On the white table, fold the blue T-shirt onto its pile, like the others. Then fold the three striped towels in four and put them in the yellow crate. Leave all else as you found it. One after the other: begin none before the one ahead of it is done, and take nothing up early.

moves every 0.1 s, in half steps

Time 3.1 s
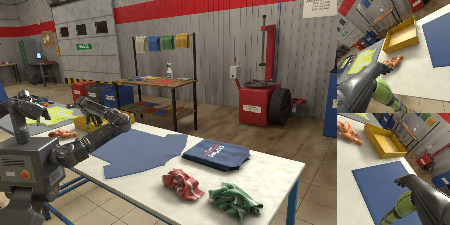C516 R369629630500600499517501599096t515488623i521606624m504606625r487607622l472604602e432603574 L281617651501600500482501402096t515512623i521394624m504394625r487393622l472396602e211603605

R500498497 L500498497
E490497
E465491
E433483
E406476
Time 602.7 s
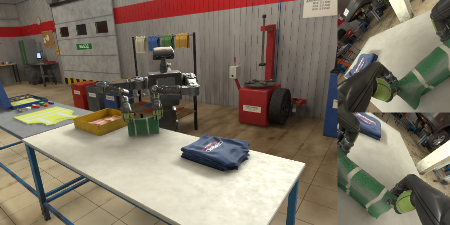C516 R421641695500600501527501404005t517532625i522553626m503552627r488547622l472549609e356586768 L469639701500600501494499600004t516469625i522449626m502451626r488453622l472451609e544592717

R517460506 L519460507e512456498
R535462499 L535462497
R544460492 L542462492
R544460492 L544460490e538462505
R542460492 L544460492e541450508
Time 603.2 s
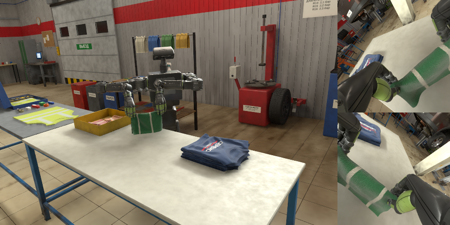C516 R429630694500600500527500404005t517532625i522553626m503552627r488547622l472549609e358586760 L477629700500600500493500600004t516469625i522449626m502451626r488453622l472451609e552582718

R539460493 L541460494e539460509
R541460496 L539460493
R543462494 L541464494
R548472490498500500500 L547472492
R552480489 L554482489498500500500
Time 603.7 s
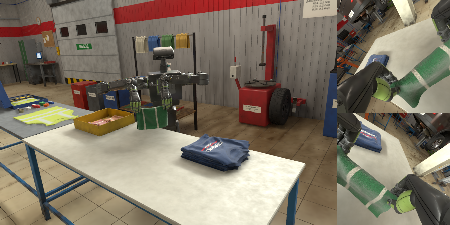C516 R440621691500600500527500404005t517532625i522553626m503552627r488547622l472549609e363585745 L488619698500600500493500600004t516469625i522449626m502451626r488453622l472451609e564575721

R554486491498502500500 L556486490496502499500
R556486492496502499500e536488446 L556488490
R556486492 L554488491e552498521
R554486491496500499500 L554486491498500500500e551496523
R554486489496502499500 L554484489496502499500e551494527
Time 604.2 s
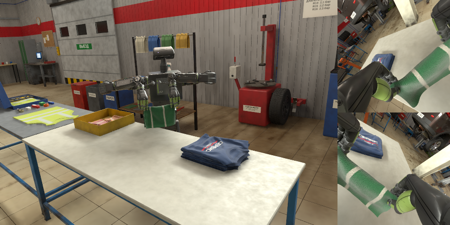C516 R455618688501600497526497404005t517532625i522553626m503552628r488547622l472549609e373582730 L503616694500600498494502600004t516469625i522449626m502450626r488453622l472451609e579575726

R554488491 L554488489496502499500
R554486491496500499500 L556486492
R554486491 L556486492498500500500
R554486491496502499500 L554488489496500499500
R554486491 L554488489
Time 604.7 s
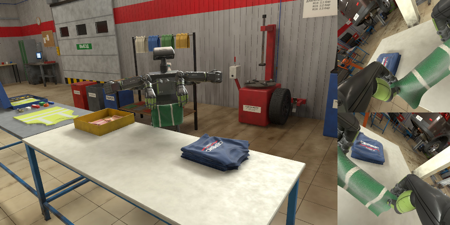C516 R470615685501600495525495403005t517532625i522553626m503552628r488547622l472549609e386580718 L518613690501600495495505600004t516468625i522449626m502450626r488453622l472451609e592575735

R554486489496502499500 L554486489498502502500
R550486491 L550486491498502502500
R531490496 L531492496
R510496501498500498500
L498498502498500498500
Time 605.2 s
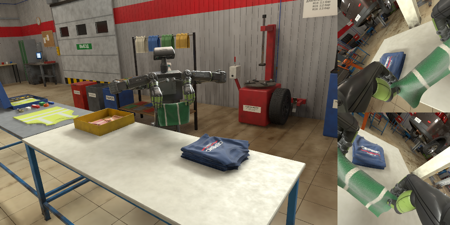C516 R480612683501600493524493403005t517533625i522553626m503552628r488547622l472549609e396579712 L529611688500600494496506600004t516468625i522449626m502450626r488453622l472451609e599577742

hold
hold
hold
hold
hold
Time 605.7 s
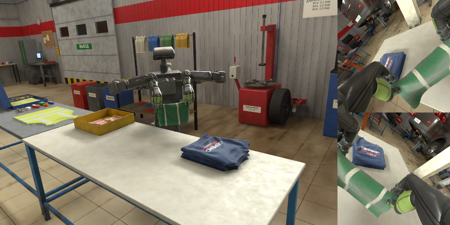C516 R480613683502600493524493403005t517533625i522553626m503552628r488547622l472549609e396579712 L528611688501600493496507600004t516468625i522449626m502450626r488453622l472451609e599576741

hold
R497498504
hold
hold
hold
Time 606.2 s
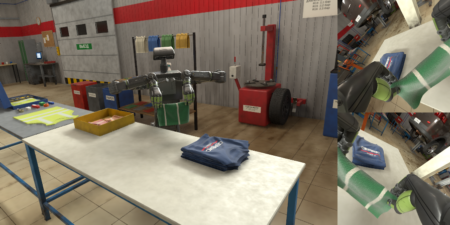C516 R480613683502600493524493403005t517533625i522553626m503552628r488547622l472549609e396579712 L528611688501600493496507600004t516468625i522449626m502450626r488453622l472451609e599576741

hold
hold
hold
hold
hold
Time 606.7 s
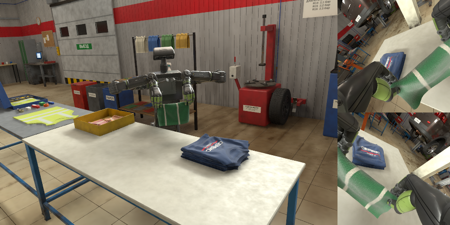C516 R480613683502600493524493403005t517533625i522553626m503552628r488547622l472549609e396579712 L528611688501600493496507600004t516468625i522449626m502450626r488453622l472451609e599576741

hold
hold
B496497493
B488493479
R495496505500500500500 B478490463
